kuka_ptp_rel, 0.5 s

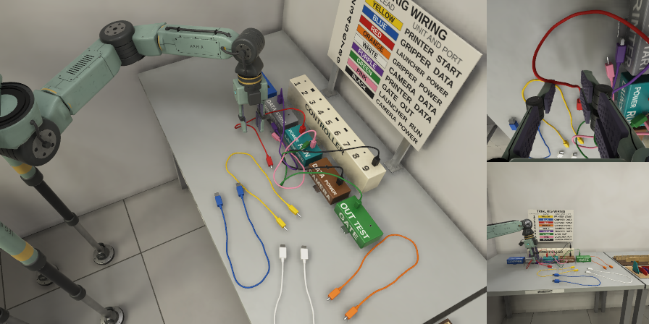R joints -50 91 81 89 -100 -92 54, 779 5 77, -2 -21 -98, 100 -6 -1, 34. Torso joints 592. Base. Camera 523 -655 896, 19 54 -82, 94 -33 0

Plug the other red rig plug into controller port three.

PTP_REL {A1 1.41, A2 -0.74, A3 0.26, A4 -0.06, A5 1.01, A6 0.84, A7 -1.08}
